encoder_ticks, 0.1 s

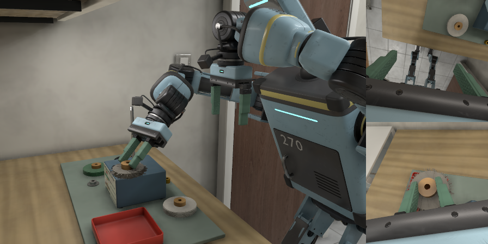R joints 130 29 -102 97 -121 52 61, 657 -62 200, 71 28 -64, 37 -93 0, 32. L joints 145 19 -84 92 119 -103 78, 432 49 324, 0 0 -100, 0 -100 0, 110. Torso joints 416. Base. Camera 876 700 507, -43 -87 -25, -90 44 1
3531,2379,887,3152,675,2640,2747,32,3692,2264,1089,3094,3397,873,2932,110,416,0,0,2048

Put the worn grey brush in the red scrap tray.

3470,2337,881,3118,599,2625,2790,23,3694,2264,1091,3093,3398,872,2933,110,416,0,0,2048
